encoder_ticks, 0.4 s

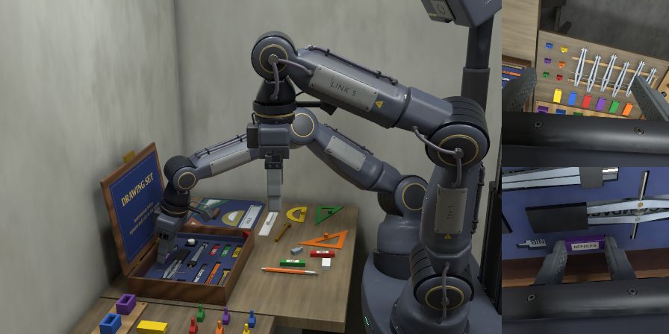R joints -16 60 7 52 -35 66 40, 666 -47 28, 25 -4 -97, 15 99 0, 43. L joints -4 5 4 62 -22 114 -1, 375 322 345, 0 0 -100, 0 100 0, 110. Torso joints 333. Base. Camera 341 1212 695, 8 -94 -33, -100 -8 -3
1861,2726,2132,2638,1645,2798,2499,43,2003,2102,2092,2755,1796,3347,2034,110,333,0,0,2048

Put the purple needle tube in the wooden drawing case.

1863,2726,2132,2646,1643,2788,2499,35,2003,2103,2092,2755,1796,3347,2034,110,333,0,0,2048
